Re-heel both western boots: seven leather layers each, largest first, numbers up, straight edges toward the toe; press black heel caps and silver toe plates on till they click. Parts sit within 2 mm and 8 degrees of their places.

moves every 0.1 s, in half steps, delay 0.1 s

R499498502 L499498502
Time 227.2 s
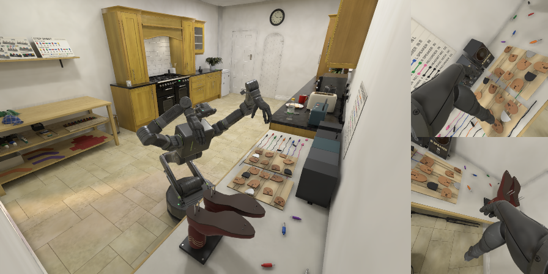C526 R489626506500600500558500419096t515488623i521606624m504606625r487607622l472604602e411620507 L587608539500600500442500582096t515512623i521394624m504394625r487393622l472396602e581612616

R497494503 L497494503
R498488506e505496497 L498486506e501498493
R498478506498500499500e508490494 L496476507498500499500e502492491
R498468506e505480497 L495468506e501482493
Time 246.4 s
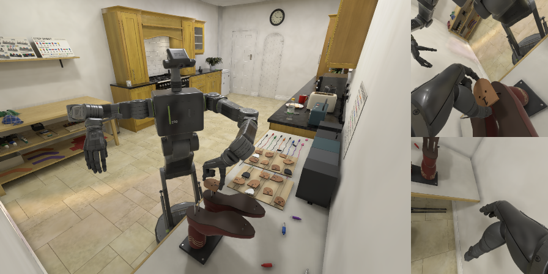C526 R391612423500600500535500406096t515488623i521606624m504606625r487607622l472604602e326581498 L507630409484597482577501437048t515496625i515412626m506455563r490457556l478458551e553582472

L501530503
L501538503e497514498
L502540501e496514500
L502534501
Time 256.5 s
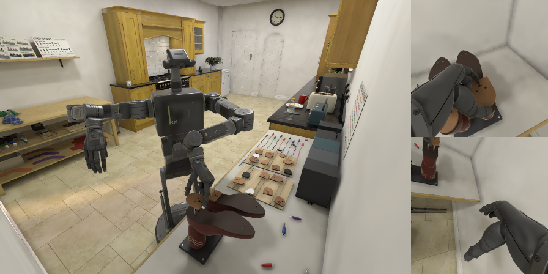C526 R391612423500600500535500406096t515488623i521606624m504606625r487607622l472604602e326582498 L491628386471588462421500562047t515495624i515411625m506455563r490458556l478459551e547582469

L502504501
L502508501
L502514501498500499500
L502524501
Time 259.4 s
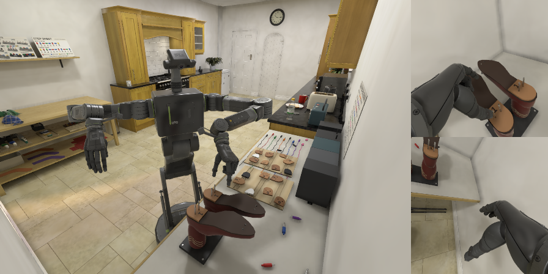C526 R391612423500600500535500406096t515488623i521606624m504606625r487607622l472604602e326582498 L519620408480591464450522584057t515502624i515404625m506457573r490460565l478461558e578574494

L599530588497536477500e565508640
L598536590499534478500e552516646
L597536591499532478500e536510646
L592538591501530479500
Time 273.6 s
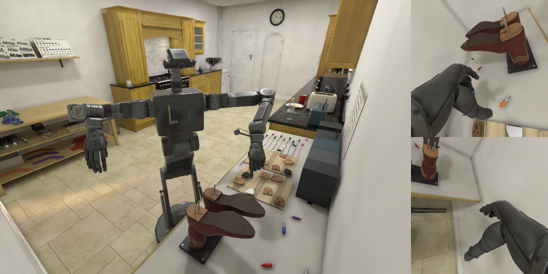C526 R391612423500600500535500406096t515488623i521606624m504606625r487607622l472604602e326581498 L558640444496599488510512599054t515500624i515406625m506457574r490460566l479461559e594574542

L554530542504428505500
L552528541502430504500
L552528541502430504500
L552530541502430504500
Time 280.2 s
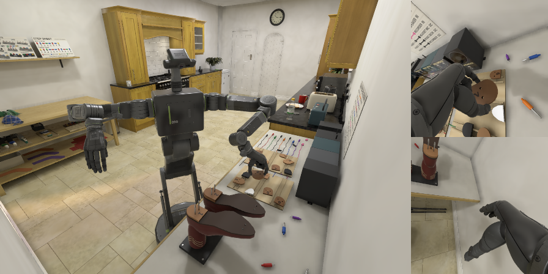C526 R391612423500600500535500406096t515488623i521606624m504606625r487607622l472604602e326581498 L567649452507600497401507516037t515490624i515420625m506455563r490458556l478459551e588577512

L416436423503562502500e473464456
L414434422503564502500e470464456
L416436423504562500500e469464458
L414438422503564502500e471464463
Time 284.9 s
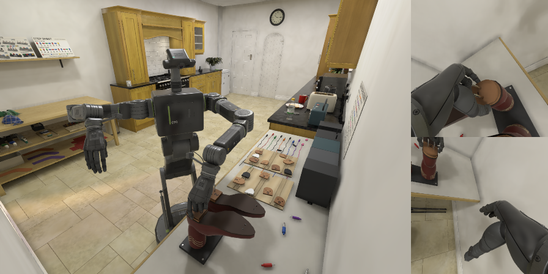C526 R391612423500600500535500406096t515488623i521606624m504606625r487607622l472604602e326582498 L491641384497600501548500588039t515491624i515419625m506455563r490457556l478458551e548583470

L501456503t500503500i500497500
L506428509500504500500t500507500i500491500m500501504r500500503l500502503
L513408522501510498500t500505500m500502507r500501503
L529416548502522497500t500503500m500501509r500502507l501502506e540458522
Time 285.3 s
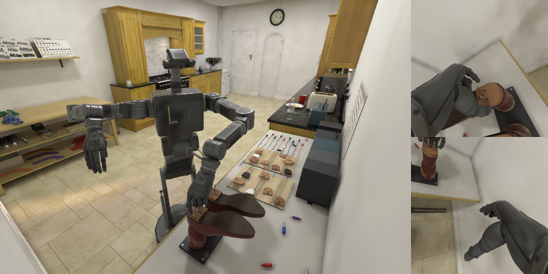C526 R391612423500600500535500406096t515488623i521606624m504606625r487607622l472604602e326582498 L492633384497600501549500587045t515495625i515415625m506456564r490458556l478458551e549579470

L551450585504542498500r500501504l500500504e573484545
L566486610507556497500m500499504r500501503l501500503e585510556
L571498618508560498500r500500502l500500502e579516559
L570500620508560498500m500500502r500500502
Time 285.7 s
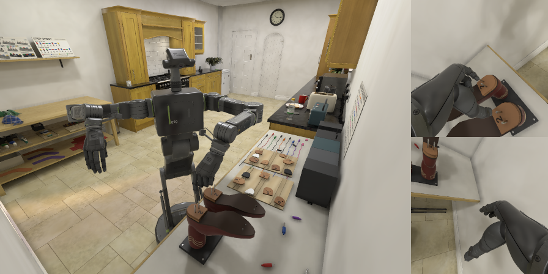C526 R391612423500600500535500406096t515488623i521606624m504606625r487607622l472604602e326582498 L502622403501600504574497567050t515498625i515409625m506457573r490459562l478460557e566576482

L568498619510560499500r500500502l500500502
L567510618510560499500r500500502
L565532612510558499500
L562556606512554500500r500500502l501501501e538532553
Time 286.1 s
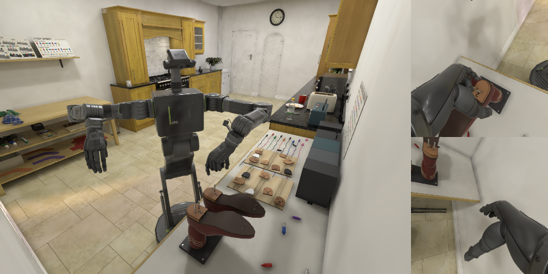C526 R391612423500600500535500406096t515488623i521606624m504606625r487607622l472604602e326582498 L516623427505600507595493531050t515498625i515409625m506457574r490459565l478460559e579581495

L560572597512550500500e531530549
L558584596512550500500e526534546
L555588594511548502500e523536547
L555586594511548502500
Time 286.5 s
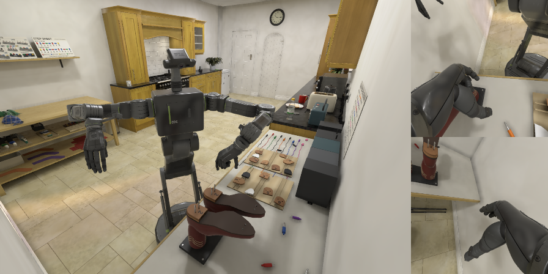C526 R391612423500600500535500406096t515488623i521606624m504606625r487607622l472604602e326582498 L527636445508599511600492498050t515498625i515409625m506457574r490459566l479461560e584586503

L555584594511546502500
L555584594512546503500
L554584592512546503500
L552580588511544502500
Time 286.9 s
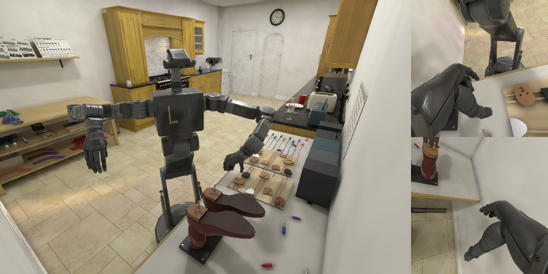C526 R391612423500600500535500406096t515488623i521606624m504606625r487607622l472604602e326582498 L539654465511598515593495465050t515498625i515409625m506457574r490459566l479461560e587593513

L547574580511540502500
L537564562508532502500e503514518
L524554538506520501500
L511538516503510499500
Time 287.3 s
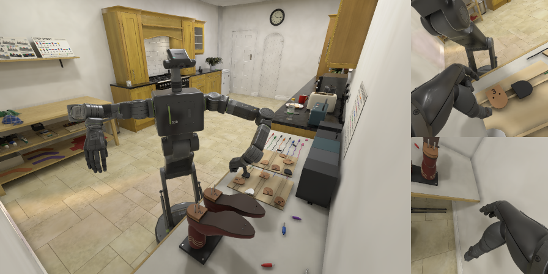C526 R391612423500600500535500406096t515488623i521606624m504606625r487607622l472604602e326582498 L548669482514597518579500439050t515498625i515409625m506457574r490459566l479461560e589598520

L503516507
hold
hold
hold
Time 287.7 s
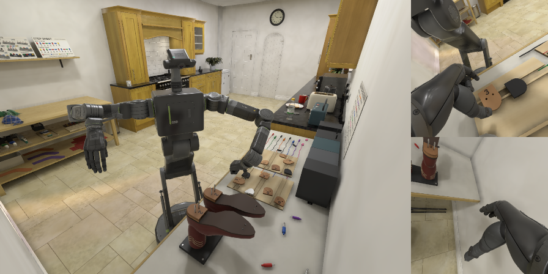C526 R391612423500600500535500406096t515488623i521606624m504606625r487607622l472604602e326582498 L550674484515597519577501436050t515498625i515409625m506457574r490459566l479461560e588599520

hold
L501500498
L500500496
hold
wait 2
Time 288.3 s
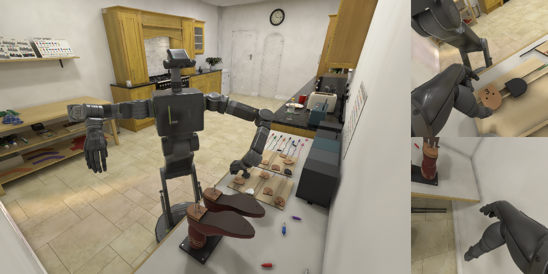C526 R391612423500600500535500406096t515488623i521606624m504606625r487607622l472604602e326582498 L550674483515597519577501436050t515498625i515409625m506457574r490459566l479461560e588600519

L503510499508496495500t500501500i500498500
L504522500515490490500
L506528501520488486500i500499500
L507530500520488486500
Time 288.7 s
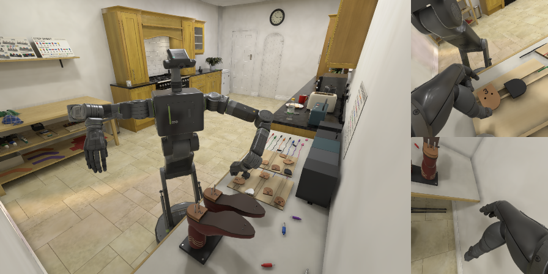C526 R391612423500600500535500406096t515488623i521606624m504606625r487607622l472604602e326582498 L550676484517595524579501438051t515499625i515408625m506457574r490459566l479461560e587601517

L507536500517490487500
L504540500513492489500
L503534499508494495500
L502526501
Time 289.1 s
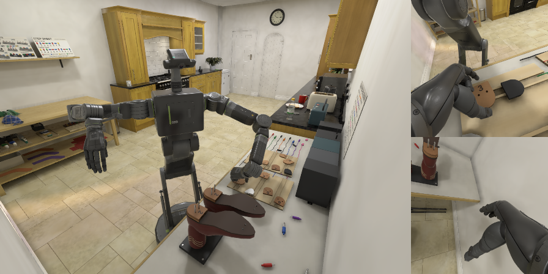C526 R391612423500600500535500406096t515488623i521606624m504606625r487607622l472604602e326582498 L552685484524589539584502445052t515499625i515408625m506457574r490459566l479461560e582607510

L502514501
hold
hold
hold
Lt500495500i500506500
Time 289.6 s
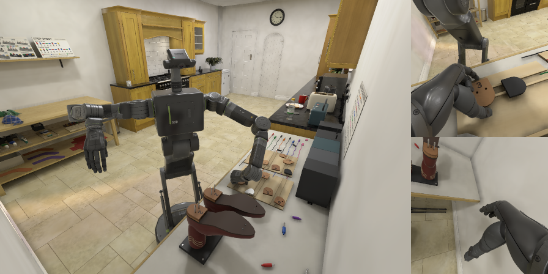C526 R391612423500600500535500406096t515488623i521606624m504606625r487607622l472604602e326582498 L552687484523589539584502446052t515499625i515408625m506457574r490459566l479461560e582608510

Lt500490500i500511500
Lt500489500i500511500
Lt500499500i500502500r500500499
Lt500495500i501505500m500500498r500500498l500500498
Lt500493500i501508500m500500497r500500497
L501488498i501507500m500500497r500500497l501500497
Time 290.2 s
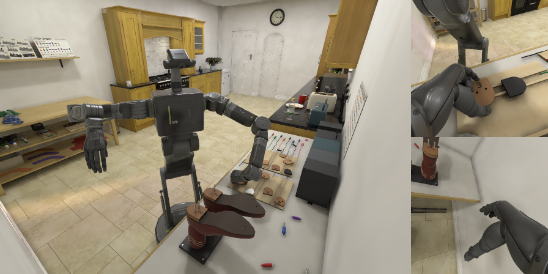C526 R391612423500600500535500406096t515488623i521606624m504606625r487607622l472604602e326582498 L552687484523589539584502446043t515494625i515414625m506457574r490460566l479461559e582608510

L499468497498498499500t501491500i501509500m500500497r500500497
L492446483493486496500m500500497r500500497l501499497e515466509
L478428463484470492500i500509500m500500497r500500497
L468420445477454491500m500500497r500500497l500500498
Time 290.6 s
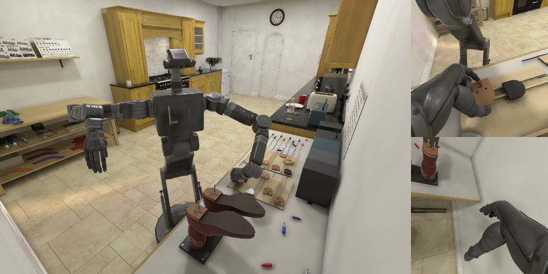C526 R391612423500600500535500406096t515488623i521606624m504606625r487607622l472604602e326582498 L551681483523589538586500449042t515493625i516415625m506457570r490460562l479461556e584605511

L461418437473444491500m500500497r500500497l500500498
L460416431472440492500
L458416430474438493500m500500497r500499498l500499498
L458416430474438496500e512462512
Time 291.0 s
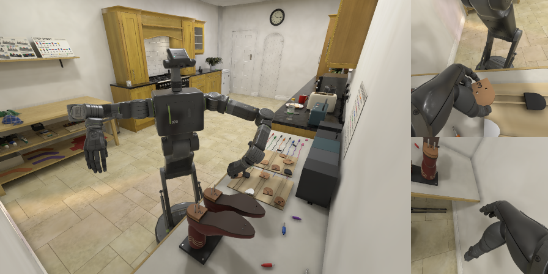C526 R391612423500600500535500406096t515488623i521606624m504606625r487607622l472604602e326581498 L543664469517594528598487486042t515493625i515416626m506457566r490460559l479460553e588596516

L458416430476438497500
L459416428477436500500m500499498r499499498l500499499
L457416429477434503500
L458418430479436504500
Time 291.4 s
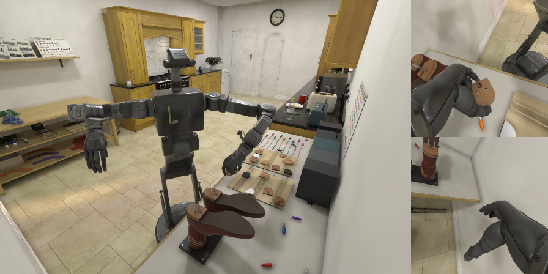C526 R391612423500600500535500406096t515488623i521606624m504606625r487607622l472604602e326581498 L532645452508598516591487539042t515493625i515416626m506456563r490459557l479459552e590588517

L458418430481436505500r500498499l500499499
L458420430481434507500
L458428430483434508500e489464465
L457442429484434511500
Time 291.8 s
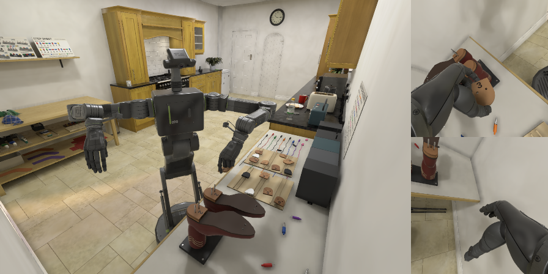C526 R391612423500600500535500406096t515488623i521606624m504606625r487607622l472604602e326581498 L524630438501600505568496574043t515493625i515416626m506456563r490457556l478458551e589583514

L458466430486434512500
L458482430486434515500
L458492430488434516500
L461496429489434519500
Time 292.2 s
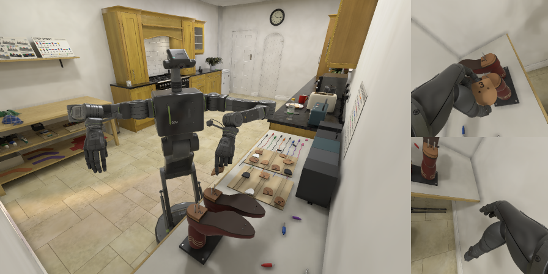C526 R391612423500600500535500406096t515488623i521606624m504606625r487607622l472604602e326582498 L514621423492599493526509596042t515493625i515416626m506456563r490457556l478458551e584580503

L459498428489434522500
L459500428493434524500
L460502431494436525500
L460506431496436526500e420518431
